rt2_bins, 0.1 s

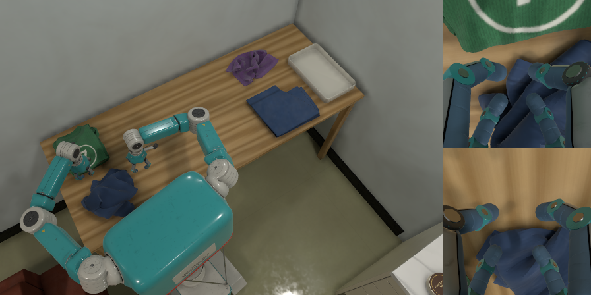R 420 -91 870, 2 10 -99, -51 86 7, 50, tips 0 -32 123, 32 0 124, 0 32 123, -31 0 123. L 542 116 883, 4 0 -100, 46 -89 2, 33, tips 0 23 122, 22 0 122, 0 -23 122, -22 0 122. Base. Camera -362 79 2351, 36 -31 -88, -65 -76 0

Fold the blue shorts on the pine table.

0 128 128 128 128 128 128 154 128 128 128 128 128 128 128 128 128 128 128 128 124 129 120 127 127 118 190 128 132 129 133 128 130 128 122 130 122 128 130 128 128 128
